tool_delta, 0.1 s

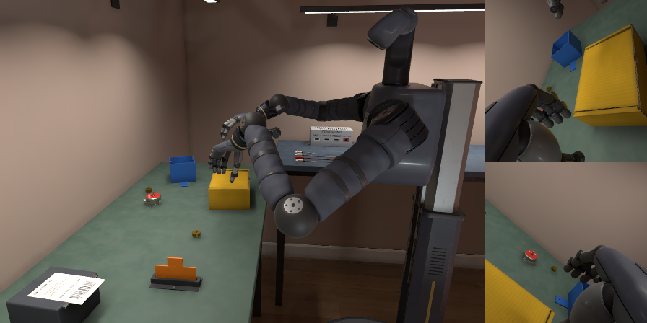R -28 299 1295, -39 91 -15, -90 -41 -15, 77, tips 15 1 125, 21 93 126, 4 92 126, -13 90 122, -28 94 108. L -50 353 1061, -19 98 5, 51 15 -85, 48, tips 15 -15 125, 21 -78 126, 4 -79 126, -13 -79 122, -28 -81 110. Base. Camera 501, 0 28 96, 100 0 0

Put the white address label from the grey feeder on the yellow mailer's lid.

R489527526506505488490t500512500i500494500m500498499r500497500l501495502 L462524489516490495498t500500500i500500500m500500500r500500500l500500500 B500500500
